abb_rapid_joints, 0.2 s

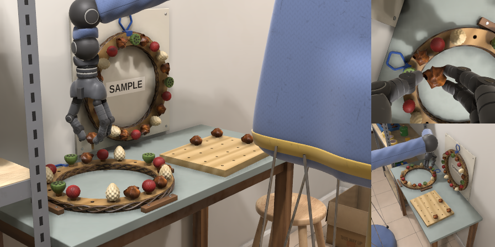R joints 97 9 -111 85 -72 8 -36, 799 77 120, 1 -2 -100, -93 -37 0, 33, tips 0 -29 176, 15 27 178, -15 27 178. Torso joints 732. Base. Camera -429 1027 546, 65 -72 -25, -75 -67 0
MoveAbsJ [97.0,8.9,-110.7,85.2,-72.3,7.5,-35.6], vmax, fine, tool0;
g_MoveTo 33.1;
Set_thumb [0.0,-28.6,176.3];
Set_index [15.2,26.6,177.9];
Set_middle [-15.2,27.3,177.9];
Set_torso [731.5];
Set_base [0.0,0.0,0.0];

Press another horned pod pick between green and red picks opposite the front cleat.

MoveAbsJ [97.0,2.2,-111.9,77.4,-71.3,9.9,-33.8], vmax, fine, tool0;
g_MoveTo 18.3;
Set_thumb [0.0,-13.1,171.5];
Set_index [15.2,14.8,174.2];
Set_middle [-15.2,15.9,175.1];
